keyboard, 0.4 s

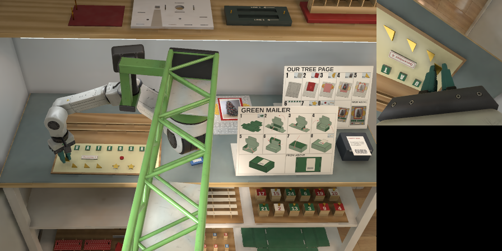R -474 1378 1217, 0 100 0, -74 0 -68, 16. Base. Camera 2225, 2 69 72, 100 -3 0

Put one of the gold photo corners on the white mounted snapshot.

> d100 r6 w55 i1 e13 j1 x5
